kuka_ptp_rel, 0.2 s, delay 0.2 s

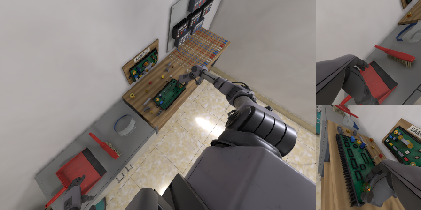R joints -7 52 73 92 -54 -72, 374 -554 849, 2 0 -100, 77 64 2, 25, tips 15 25 124, 22 65 126, 5 65 125, -12 43 56, -28 40 51. L joints -35 46 131 16 -51 25, 345 373 974, 6 7 -100, -98 17 -5, 96, tips 15 12 123, 26 -105 124, 5 -106 125, -16 -106 122, -40 -102 103. Torso joints 578. Base. Camera 197 -42 1666, 24 -27 -93, -75 -66 0

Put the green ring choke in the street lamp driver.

R: GRIP(29.5)
R: SET_thumb({thumb_x -0.1, thumb_y -3.2, thumb_z 0.2})
R: SET_index({index_x 0.1, index_y 2.9, index_z 0.2})
R: SET_middle({middle_x 0.0, middle_y 3.0, middle_z 0.3})
